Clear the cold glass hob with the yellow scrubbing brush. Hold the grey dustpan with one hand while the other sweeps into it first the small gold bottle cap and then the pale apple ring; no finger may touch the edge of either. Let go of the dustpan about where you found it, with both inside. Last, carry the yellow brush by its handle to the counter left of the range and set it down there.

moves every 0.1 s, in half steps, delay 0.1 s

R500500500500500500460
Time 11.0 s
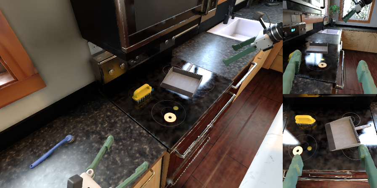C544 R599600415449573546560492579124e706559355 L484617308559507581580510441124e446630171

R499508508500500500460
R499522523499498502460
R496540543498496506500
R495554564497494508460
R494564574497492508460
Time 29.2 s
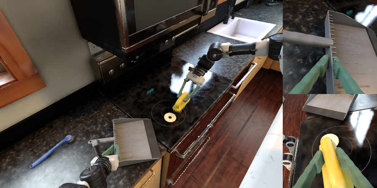C544 R554668410443562445430499572026e653586407 L459679342502563577599487508002e434630209

R527500490 L501502484501464498500
L501502484500464500500
L501502484502464501500
L503502484502464501500
L501502484502466501500
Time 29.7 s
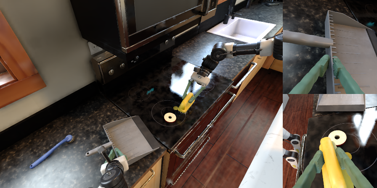C544 R558668409444561444429500570026e655586406 L459680338476563574590487541002e440639209

L503502486501468498500
L502514488501478498500
L502522494502488501500
L499518497
hold
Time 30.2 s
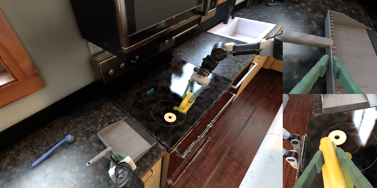C544 R558668409444561444429500570026e655586406 L460683335463563568582487556002e442642212

hold
hold
R500508500
R499516502
R497520503
R494518506
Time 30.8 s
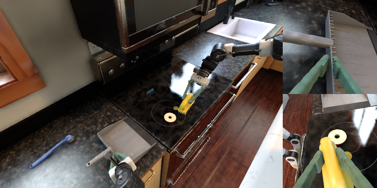C544 R557670409444561444429500570026e653587407 L460684335463563569582487556002e441641212

R483512513
R470504521
R453500533
R444498540
R440498541
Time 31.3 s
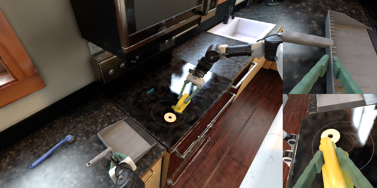C544 R549673415444561444429500570026e641588410 L460683335463563569582487556002e441641212

R442500541
R450500536
R461496527
R484482511502504501500
R504470499502508501500
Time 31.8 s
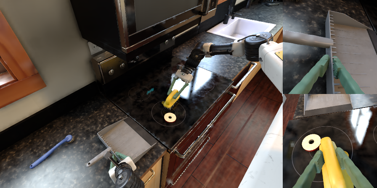C544 R537672423445561444429500570026e626589412 L459684335463563569582487556002e441641212

R508476501500518500500
R499490508500530500500
R491498514500536500500
R490498516499538502500
R490498516499538502500
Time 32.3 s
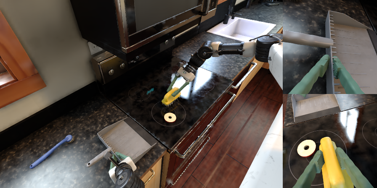C544 R536668425435562456444500583026e641590410 L460684335463563569582487556002e441641212

R493498515499538502500
R493498515500538500500
R493500515500538500500
R490500516502536501500
R493500515502536501500
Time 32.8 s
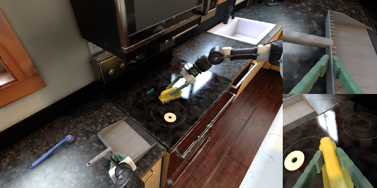C544 R534668429423562484480500598026e656593405 L460684335463563569582487556002e441641212

R493498515499536502500
R495500515499538502500
R493500515500538500500
R493498515500536500500
R493500515500536500500
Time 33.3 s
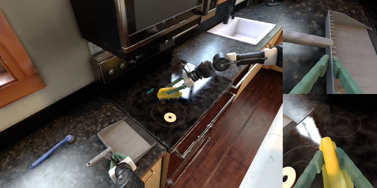C544 R532668434422562512514500599026e660595403 L460684335463563569582487556002e441641212

R495500515500538500500
R496500513500538500500
R494500513500536500500
R493500515500536500500
R495498515500538500500e468508513
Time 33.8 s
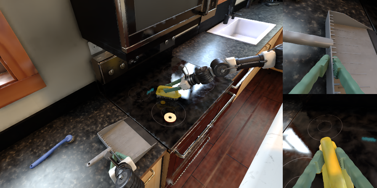C544 R530668438431562537547500588026e657598404 L460684335463563569582487556002e441641212

R496500513500538500500e461508514
R497500514503536499500
R496500513501536498500
R496500511500536500500
R497498509500528500500
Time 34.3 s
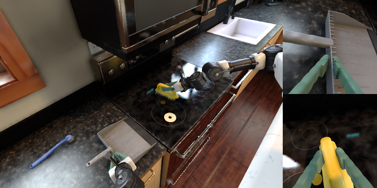C544 R529669441445562557572500569026e648600407 L460684335463563569582487556002e441641212

R497498508500520500500
hold
hold
hold
R500508500
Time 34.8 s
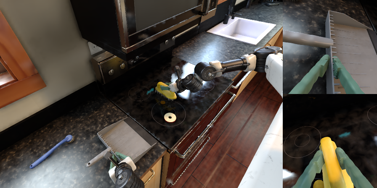C544 R528668443455561565582500557025e640603408 L460684335463563569582487556002e441641212

R500516500
R501520498
R499516497
R486510485
R470504469500498500500
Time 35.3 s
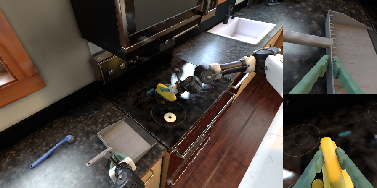C544 R528672443455561565582500557025e639605408 L460684335463563569582487556002e441641212

R451500452500490500500
R436500440500484500500e456508504 L498500499
R431500435500480500500
R435498431500476500500
R438500428500476500500
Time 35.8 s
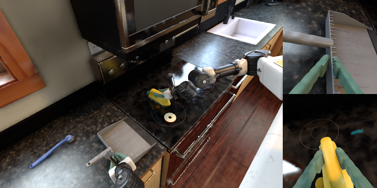C544 R513673428447561559574500567025e628608408 L459684335463563569582487556002e441640212

R441498425500478500500
R446498423
R454498425
R465500435500508500500
R477500450500516500500e430576464
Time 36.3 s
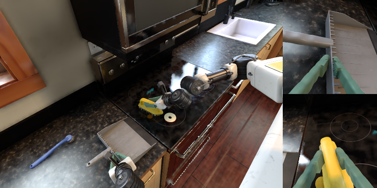C544 R499673408441561552566500575025e613615406 L459684335463563569582487556002e441640212

R482500460500520500500e429604442
R482500466500522500500e428618419
R482496473502522501500e433620399
R486500474502522501500e442618385
R479504468500518500500e450586403
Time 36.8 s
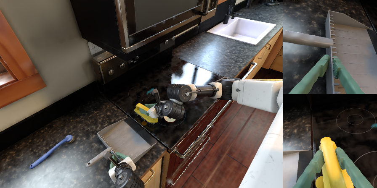C544 R494672399449562560577500564025e599638390 L459684335463563569582487556002e441641212

R465502459e453540440 L500498500501500498500
R453498450503504499500e450508466
R448496449
R446494448500496500500 L500500500
R446496446499490502500
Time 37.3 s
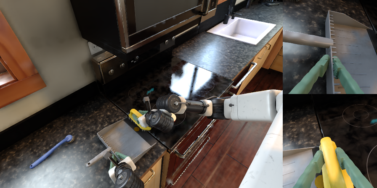C544 R482672386455561565582499557025e582649373 L459683335464563569582487556002e441641212

R446498446499486502500
R446498448498482499500
R453500452498484499500
R461500459498488499500
R483492482500492500500
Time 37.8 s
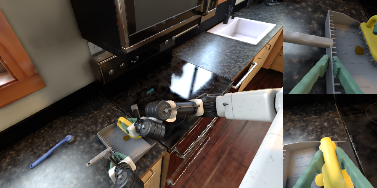C544 R470672373448561559575500567025e572642373 L459684335464563569582487556002e441641212

R510478508
R540478537
R562484559e574534519
R576492570500502500500e587530525
R583498568500504500500e585528518
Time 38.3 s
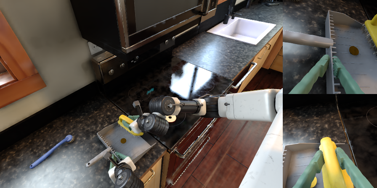C544 R477668380446562557572500569025e584647376 L459684335464563569582487556002e441641212

R587500561502508501500e585534504
R593502555500514500500e586546483
R598502548500520500500e579550466
R600498542502522501500
R600500540503522499500
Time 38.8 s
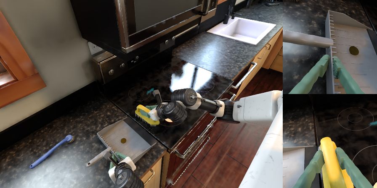C544 R501668395452562562579501561025e607658371 L459684335464563569582487556002e441641212

R600500540503522499500
R600502540500522500500
R600500540500520500500
R600500542501520498500
R597500539503520499500
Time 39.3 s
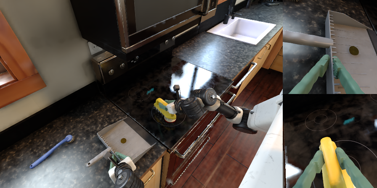C544 R529668406464562570589500545025e627664363 L459684335464563569582487556002e441641212

R581500534502518501500
R559500524500514500500
R533500513
hold
hold
